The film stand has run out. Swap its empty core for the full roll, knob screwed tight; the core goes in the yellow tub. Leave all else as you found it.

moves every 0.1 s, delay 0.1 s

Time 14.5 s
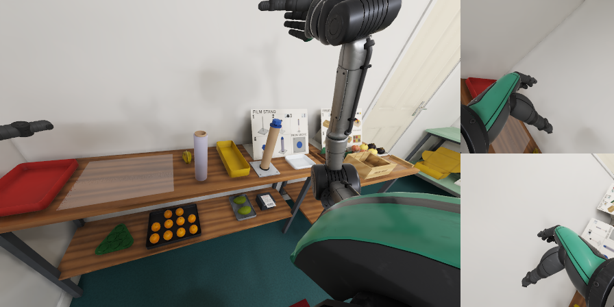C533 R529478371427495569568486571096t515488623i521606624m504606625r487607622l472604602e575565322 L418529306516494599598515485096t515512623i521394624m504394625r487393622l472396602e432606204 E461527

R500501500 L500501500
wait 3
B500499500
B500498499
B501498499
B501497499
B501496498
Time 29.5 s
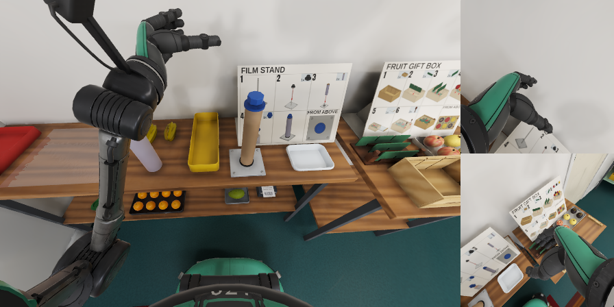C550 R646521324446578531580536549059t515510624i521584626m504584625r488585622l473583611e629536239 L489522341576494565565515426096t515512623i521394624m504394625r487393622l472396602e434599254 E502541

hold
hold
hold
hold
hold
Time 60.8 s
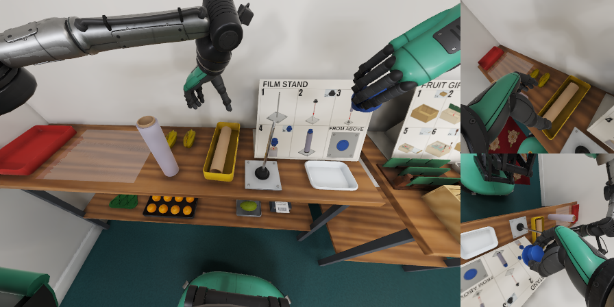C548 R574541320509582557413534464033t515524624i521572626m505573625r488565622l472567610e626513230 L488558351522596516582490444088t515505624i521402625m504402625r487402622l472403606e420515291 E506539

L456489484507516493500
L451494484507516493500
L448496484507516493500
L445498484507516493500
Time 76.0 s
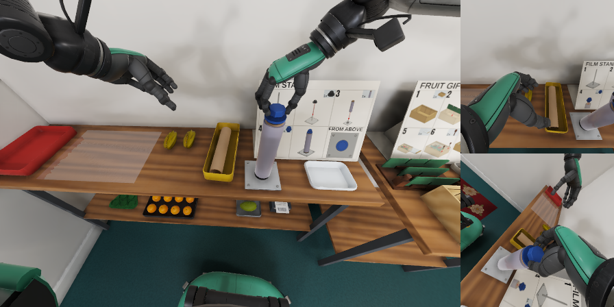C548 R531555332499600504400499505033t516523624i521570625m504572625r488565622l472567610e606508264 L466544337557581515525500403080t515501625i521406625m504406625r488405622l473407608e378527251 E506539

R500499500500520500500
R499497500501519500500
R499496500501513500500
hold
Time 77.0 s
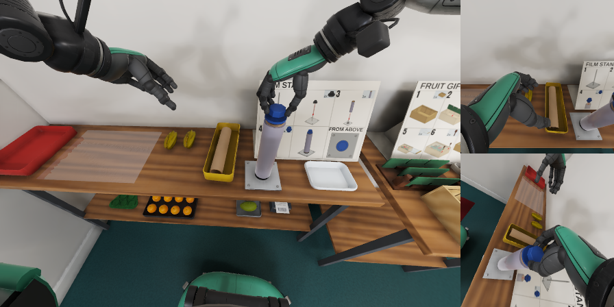C548 R531555332500600504406499533034t516523625i521571625m504572626r488565622l472567610e609505258 L466544337557581515525500403080t515501625i521406625m504406625r488405622l473407608e379527251 E506539

R501502499497501500500t500499500i500501500m500502500r500502500l500502500
R498503500t499499500i500502500m500502500r500503500l500503500e490501512
R490503503499499500500t500498500i500502500m500503500r500504500l500504500e485499516
R484502500500498500500t499491500i500508500m500507500r500511500l500512500
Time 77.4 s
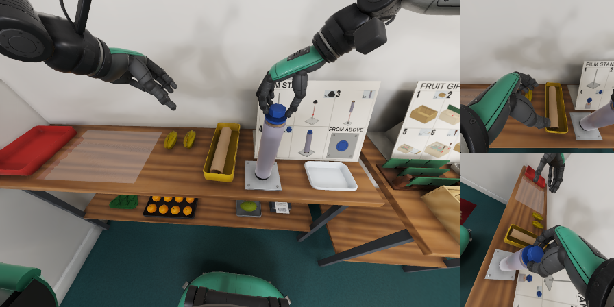C548 R531556332500600501406500534040t517519625i521574626m504575626r487568622l472570610e608505259 L466544337557581515525500403080t515501625i521406625m504406625r488405622l473407608e379527251 E506539

R481502493500497500500t498492499i500508500m500507500r500511500l501511500
R480502490500497500500i500505500r500510500l501509499
R479502493500497500500t500503499m500501499l500505499
R480501500500496500500t500508500
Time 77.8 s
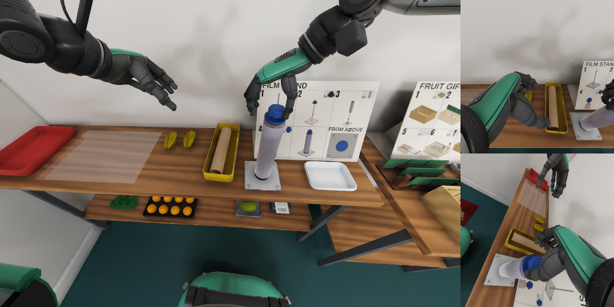C548 R524556331500600500405500531064t516503624i521581626m504582626r487580622l473582609e605503261 L466544337557581515525500403080t515501625i521406625m504406625r488405622l473407608e379527251 E506539

R483501508500496500500t497511500l500501500
R489501514500496500500t494512500
R497502518501496500500t491511499
R507502518501496501500e488510515
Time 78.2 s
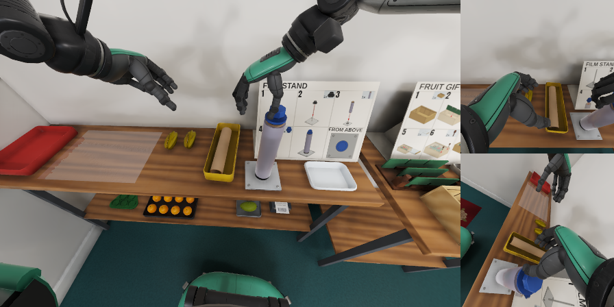C548 R518556334501600500404501527051t524515624i521581626m504581625r487582622l473584609e600504267 L466544337557581515525500403080t515501625i521406625m504406625r488405622l473407608e379527251 E506539

R516503513500496501500t487499500
R521503505500496500500t489492501
R522503496500496500500t493487501
R519503488500496500500t499484501
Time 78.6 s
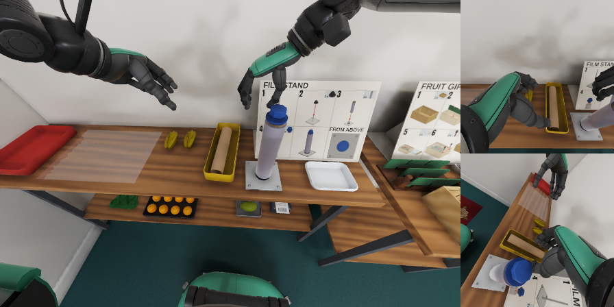C548 R523556338500600500402500522042t508524623i521581626m504581625r487582622l473584609e599505268 L466544337557581515525500403080t515501625i521406625m504406625r488405622l473407608e379527250 E506539

R513502481500496500500t502486501
R504501477500496500500t506490501
R495501477500496500500t509495502
R488501482500497500500t511500502e495499504
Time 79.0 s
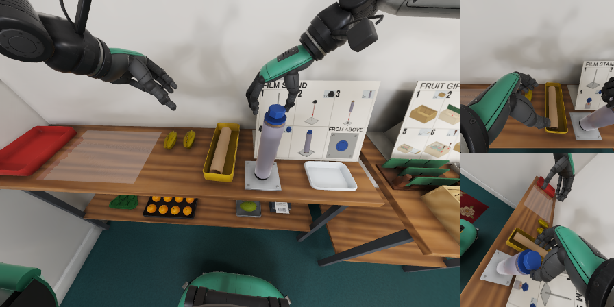C548 R527556333500600501401500517061t505505623i521581626m504581625r487582622l473584609e604507264 L466544337557581515525500403080t515501625i521406625m504406625r488405622l473407608e378527251 E506539

R483501488500497500500t512505502
R480501496499497500500t509510501
R481501503499496500500t505514501
R486501511500496500500t499515500
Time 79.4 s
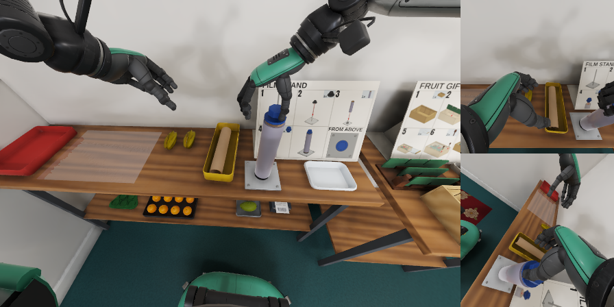C548 R521556330500600500401500513064t522502624i521581626m504581625r487582622l473584609e602506265 L466544337557581515525500403080t515501625i521406625m504406625r488405622l473407608e379527251 E506539

R493502516501496500500t496513500
R502502517501496500500t491508499 L500501500
R511502515500496501500t489501500
R518503509500496501500t490494500
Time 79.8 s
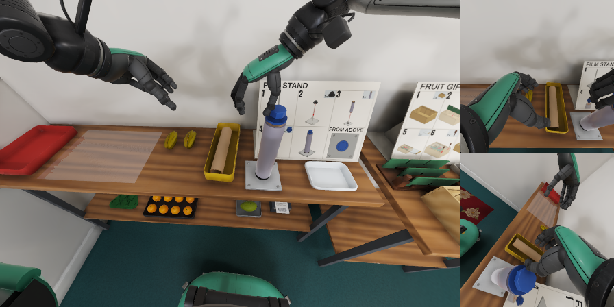C548 R519556335501600500400501508042t523524623i521581626m504581625r487582622l473584609e598507270 L466544337557581515525500403080t515501625i521406625m504406625r488405622l473407608e379527251 E506539

R523503501500496500500t491488501e500508504
R522503492500496500500t495484501e504506500
R519503483500496500500t501479502e508505496
R511503477500497500500t505482501
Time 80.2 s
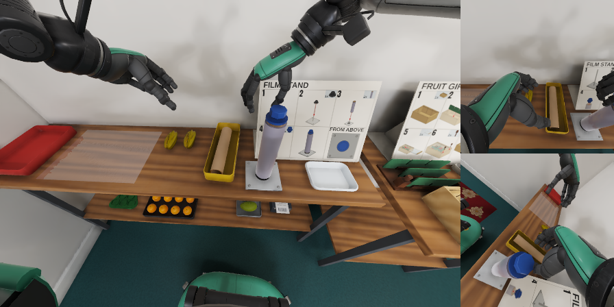C548 R525556336500600500400500502047t505519623i521581626m504581625r487582622l473584609e599508269 L466544337557581515525500403080t515501625i521406625m504406625r488405622l473407608e379527250 E506539

R501502475500497500500t509489501
R491501479499497500500t511497501
R484501486499497500500t511502501
R481502493500497500500t508506501
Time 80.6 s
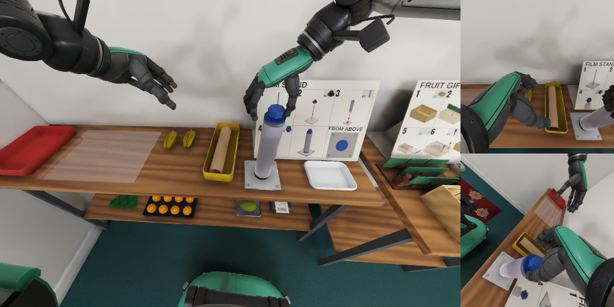C548 R525556328500600500400500498065t514501624i521581626m504581625r487582622l473584609e603508266 L466544337557581515525500403080t515501625i521406625m504406625r488405622l473407608e379527251 E506539

R481501501500496500500t504509500
R485501508500496500500t499512500
R490501514500496500500t496512500
R498501517500496501500t491509500e480505516
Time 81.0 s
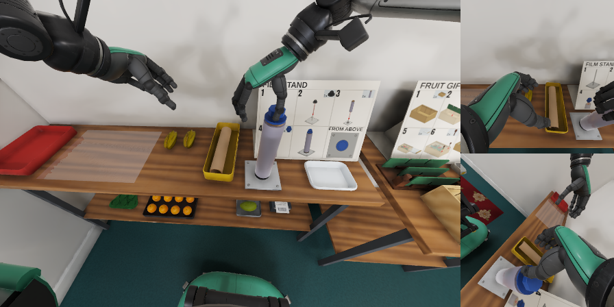C548 R519556329501600500400501494057t528509624i521581626m504581625r487582622l473584609e599508270 L466544337557581515525500403080t515501625i521406625m504406625r488405622l473407608e379527251 E506539

R507502518501496501500t488504500e484508515
R516503514501496500500t487497501e491508509
R522504506500496500500t488490501
R524504497500496500500t492484501
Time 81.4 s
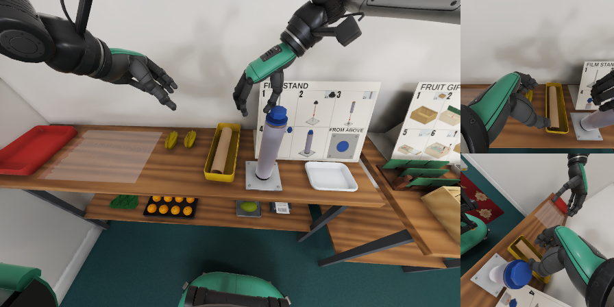C548 R521556335500600500401500489039t514527623i521581626m504581625r487582622l473584609e596509272 L466544337557581515525500403080t515501625i521406625m504406625r488405622l473407608e379527251 E506539

R522504488500496500500t499480502
R515503480500497500500t504481502
R505502476499497500500t509489501
R495501478499497500500t512497501
